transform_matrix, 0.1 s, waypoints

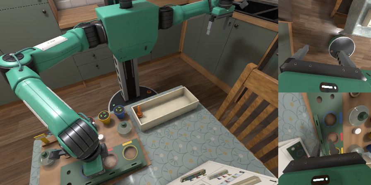R 689 -387 108, 0 0 -100, -100 8 0, 29. L 338 441 285, 0 1 -100, 0 -100 -1, 110. Camera 913 -303 635, -66 26 -71, 42 91 -6
right matrix: -0.082 -0.997 -0.003 0.689 -0.997 0.082 -0.003 -0.387 0.003 0.003 -1.000 0.108; gripper: 0.029
left matrix: 1.000 -0.001 0.003 0.338 -0.001 -1.000 0.007 0.441 0.003 -0.007 -1.000 0.285; gripper: 0.110

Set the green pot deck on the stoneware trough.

right matrix: -0.083 -0.997 0.002 0.705 -0.997 0.083 -0.007 -0.405 0.007 -0.002 -1.000 0.080
left matrix: 1.000 0.000 -0.002 0.338 0.000 -1.000 0.001 0.441 -0.002 -0.001 -1.000 0.285
